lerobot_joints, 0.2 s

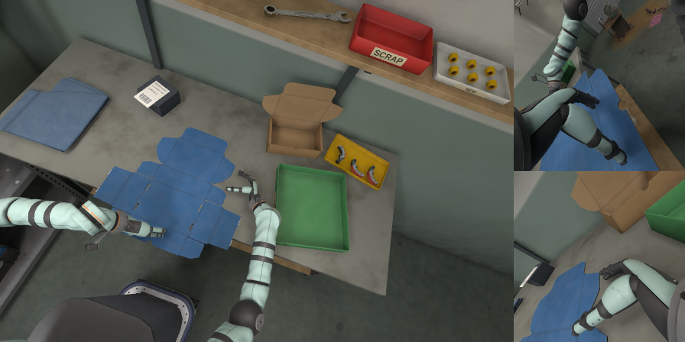R joints 47 31 -18 53 111 -50 47, 675 -177 893, 11 98 -19, 91 -17 -38, 81, tips 13 -11 103, 18 89 104, 4 89 105. L joints 53 43 -57 119 75 -71 15, 408 26 878, 17 3 -98, -18 98 -1, 81, tips 13 11 103, 18 -89 104, 4 -89 105. Torso joints 249. Base. Camera 329 -245 1757, 43 0 -90, 32 -94 15
{"right_j1.pos": 46.9, "right_j2.pos": 30.9, "right_j3.pos": -18.2, "right_j4.pos": 53.1, "right_j5.pos": 111.3, "right_j6.pos": -50.2, "right_j7.pos": 46.6, "right_grip.pos": 100, "right_thumb_x.pos": 12.7, "right_thumb_y.pos": -10.7, "right_thumb_z.pos": 103.2, "right_index_x.pos": 17.8, "right_index_y.pos": 89.4, "right_index_z.pos": 104.1, "right_middle_x.pos": 3.7, "right_middle_y.pos": 89.4, "right_middle_z.pos": 105.1, "left_j1.pos": 52.8, "left_j2.pos": 43.5, "left_j3.pos": -56.7, "left_j4.pos": 118.9, "left_j5.pos": 75.0, "left_j6.pos": -71.3, "left_j7.pos": 15.0, "left_grip.pos": 100, "left_thumb_x.pos": 12.8, "left_thumb_y.pos": 10.6, "left_thumb_z.pos": 103.2, "left_index_x.pos": 17.8, "left_index_y.pos": -89.4, "left_index_z.pos": 104.1, "left_middle_x.pos": 3.7, "left_middle_y.pos": -89.5, "left_middle_z.pos": 105.3, "t1.pos": 249.3, "forward.pos": 0.0, "left.pos": 0.0, "turn_left.pos": 0.0}

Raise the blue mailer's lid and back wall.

{"right_j1.pos": 47.0, "right_j2.pos": 30.7, "right_j3.pos": -18.3, "right_j4.pos": 52.9, "right_j5.pos": 111.0, "right_j6.pos": -49.6, "right_j7.pos": 46.7, "right_grip.pos": 100, "right_thumb_x.pos": 12.6, "right_thumb_y.pos": -10.3, "right_thumb_z.pos": 103.3, "right_index_x.pos": 17.8, "right_index_y.pos": 89.0, "right_index_z.pos": 104.3, "right_middle_x.pos": 3.7, "right_middle_y.pos": 89.3, "right_middle_z.pos": 105.0, "left_j1.pos": 51.1, "left_j2.pos": 42.1, "left_j3.pos": -57.9, "left_j4.pos": 117.0, "left_j5.pos": 73.2, "left_j6.pos": -69.4, "left_j7.pos": 11.4, "left_grip.pos": 100, "left_thumb_x.pos": 12.7, "left_thumb_y.pos": 10.3, "left_thumb_z.pos": 103.3, "left_index_x.pos": 17.8, "left_index_y.pos": -89.0, "left_index_z.pos": 104.3, "left_middle_x.pos": 3.9, "left_middle_y.pos": -89.0, "left_middle_z.pos": 105.1, "t1.pos": 249.4, "forward.pos": 0.0, "left.pos": 0.0, "turn_left.pos": 0.0}
